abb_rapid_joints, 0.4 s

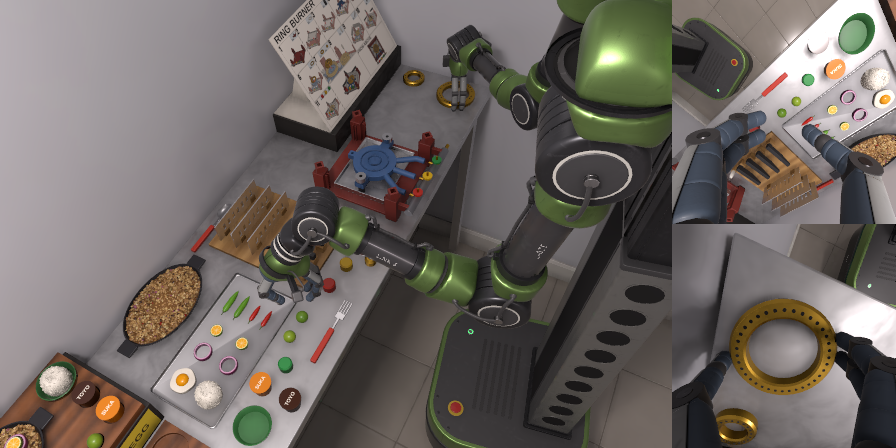R joints 53 3 82 -18 -49 -151, 340 -603 865, 0 0 -100, -27 96 0, 112, tips 0 -66 146, 12 62 146, -12 63 146. L joints 4 2 119 -19 -85 -155, 503 283 1073, 0 0 -100, 84 55 0, 39, tips 0 28 145, 12 -28 146, -12 -27 147. Torso joints 786. Base. Camera 180 736 2011, 25 -54 -80, -95 -31 -9
T_ROB_R: MoveAbsJ [52.6,2.9,82.3,-18.5,-48.8,-150.8], vmax, fine, tool0;
T_ROB_R: g_MoveTo 111.7;
T_ROB_R: Set_thumb [0.0,-66.4,145.7];
T_ROB_R: Set_index [11.5,61.7,146.3];
T_ROB_R: Set_middle [-11.5,63.0,146.3];
T_ROB_L: MoveAbsJ [3.8,1.6,119.1,-18.6,-84.6,-154.8], vmax, fine, tool0;
T_ROB_L: g_MoveTo 38.8;
T_ROB_L: Set_thumb [0.0,28.4,145.1];
T_ROB_L: Set_index [11.5,-27.6,146.5];
T_ROB_L: Set_middle [-11.5,-27.5,147.0];
Set_torso [786.0];
Set_base [0.0,0.0,0.0];

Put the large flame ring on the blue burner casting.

T_ROB_R: MoveAbsJ [52.6,1.8,89.8,-16.9,-54.9,-153.3], vmax, fine, tool0;
T_ROB_R: g_MoveTo 92.4;
T_ROB_R: Set_thumb [0.0,-32.7,147.0];
T_ROB_R: Set_index [11.5,35.3,147.6];
T_ROB_R: Set_middle [-11.5,35.5,147.6];
T_ROB_L: MoveAbsJ [3.8,1.5,119.2,-18.5,-84.6,-154.9], vmax, fine, tool0;
T_ROB_L: Set_thumb [0.0,28.3,145.1];
T_ROB_L: Set_index [11.5,-27.5,146.5];
T_ROB_L: Set_middle [-11.5,-27.5,147.1];
